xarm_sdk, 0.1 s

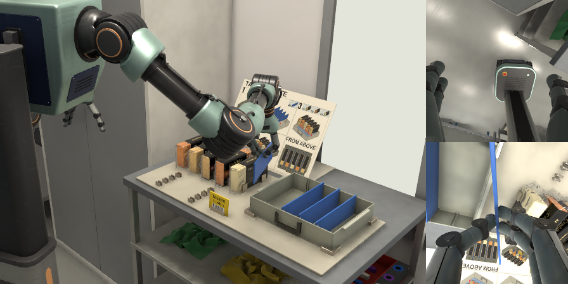R 478 -467 185, 21 4 -98, -2 100 4, 0, tips 0 -8 145, 12 7 146, -12 7 146. L 524 214 161, -1 0 -100, 0 -100 0, 126, tips 0 75 145, 12 -74 147, -12 -74 147. Base. Camera -911 -841 843, 86 33 -40, 36 -93 1
right.set_servo_cartesian([478.4, -467.5, 185.1, 177.6, 12.3, -179.6])
right.set_gripper_position(0)
right.move_thumb(0.0, -7.6, 144.8)
right.move_index(11.5, 7.1, 146.0)
right.move_middle(-11.5, 7.3, 146.4)
left.set_servo_cartesian([523.7, 213.7, 160.6, -179.8, 0.4, 0.1])
left.set_gripper_position(850)
left.move_thumb(0.0, 75.1, 145.4)
left.move_index(11.5, -74.1, 146.5)
left.move_middle(-11.5, -74.1, 146.5)
base.move(0.0, 0.0, 0.0)

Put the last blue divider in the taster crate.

right.set_servo_cartesian([472.9, -518.8, 179.7, 176.7, 11.7, -194.5])
right.move_thumb(0.0, 17.9, 129.0)
right.move_index(11.5, -12.2, 135.8)
right.move_middle(-11.5, -13.2, 135.8)
left.set_servo_cartesian([523.7, 213.9, 160.5, -179.8, 0.4, 0.1])
base.move(-0.1, 0.0, 0.0)
